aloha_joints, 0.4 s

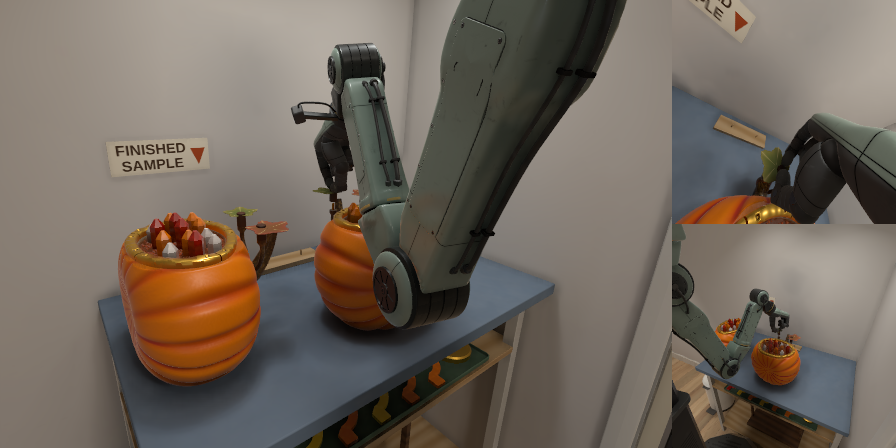R joints 25 13 134 -10 -108 -4, 500 -226 234, -4 -14 -99, 86 -50 4, 1, tips 23 40 128, 25 68 130, 8 54 76, -13 51 67. Torso joints 665. Base. Camera -13 336 414, 64 -70 -31, -74 -68 2
[0.443, 0.230, 2.342, -0.174, -1.888, -0.074, 0.01, 0.023, 0.040, 0.128, 0.025, 0.068, 0.130, 0.008, 0.054, 0.076, -0.013, 0.051, 0.067, 0.665, 0.000, 0.000, 0.000]

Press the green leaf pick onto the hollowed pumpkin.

[0.444, 0.228, 2.338, -0.174, -1.882, -0.074, 0.00, 0.023, 0.046, 0.125, 0.026, 0.063, 0.127, 0.008, 0.054, 0.076, -0.013, 0.051, 0.067, 0.665, 0.000, 0.000, 0.000]
